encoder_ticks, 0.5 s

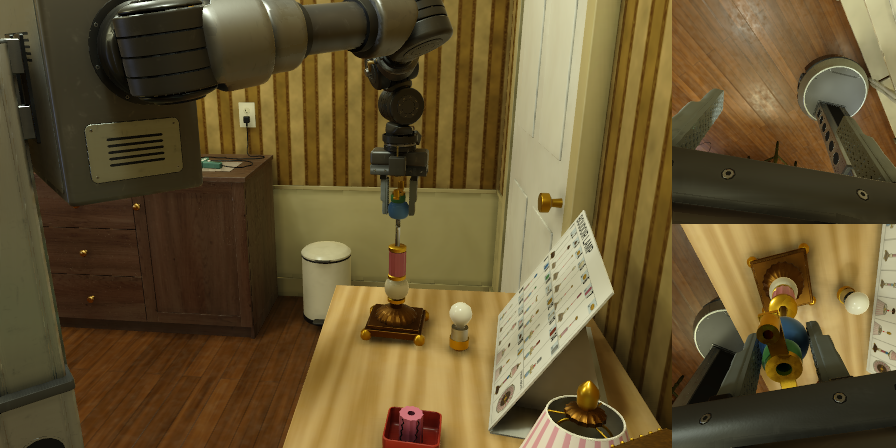R joints 98 2 -116 71 -68 15 -61, 590 -70 1034, 0 0 -100, 65 -76 0, 43. L joints 1 133 3 127 -63 35 136, 333 477 1273, 0 0 -100, 0 -100 0, 110. Torso joints 870. Base. Camera -174 -912 1364, 56 77 -31, 81 -59 -1
3159,2073,732,2855,1270,2222,1354,43,2062,3557,2077,3496,1327,2445,3598,110,870,0,0,2048

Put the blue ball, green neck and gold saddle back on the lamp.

3149,2070,728,2848,1277,2216,1351,39,2062,3557,2076,3496,1327,2445,3598,110,870,0,0,2048
